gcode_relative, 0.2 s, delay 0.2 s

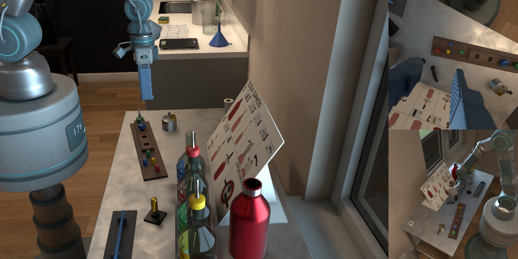R 393 15 276, -1 -1 -100, -23 97 -1, 45. Base. Camera 581 -978 707, -4 87 -50, 100 3 -1

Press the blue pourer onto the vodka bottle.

G91 G1 X-14.5 Y44.7 Z-30.7 A-0.1 B0.0 C1.2 S45.2
